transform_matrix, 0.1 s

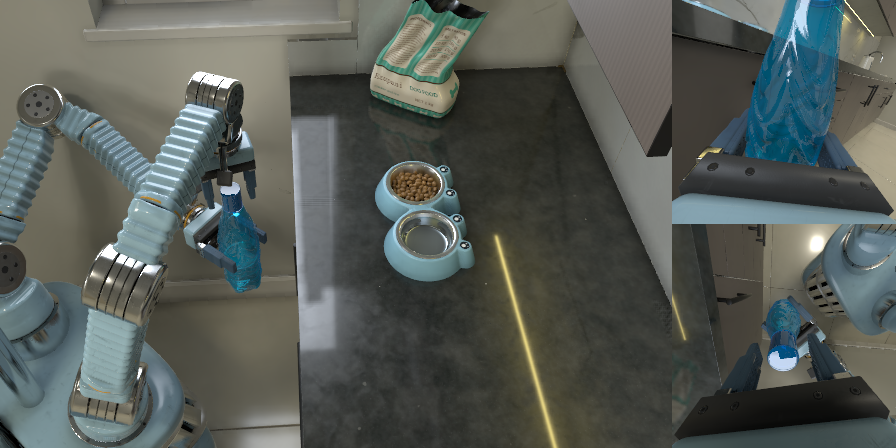R 409 -180 902, 0 0 -100, -87 49 0, 64. L 411 -197 749, 9 -100 0, -100 -9 0, 80. Camera -105 -872 1823, 49 42 -77, 66 -75 1
right matrix: -0.487 -0.873 -0.001 0.409 -0.873 0.487 0.002 -0.180 -0.001 0.002 -1.000 0.902; gripper: 0.064
left matrix: 0.001 -0.996 0.088 0.411 -0.001 -0.088 -0.996 -0.197 1.000 0.001 -0.001 0.749; gripper: 0.080

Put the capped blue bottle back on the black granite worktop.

right matrix: -0.464 -0.886 0.004 0.408 -0.886 0.464 -0.005 -0.181 0.002 -0.005 -1.000 0.921
left matrix: 0.001 -0.997 0.079 0.411 -0.002 -0.079 -0.997 -0.197 1.000 0.001 -0.002 0.751; gripper: 0.071
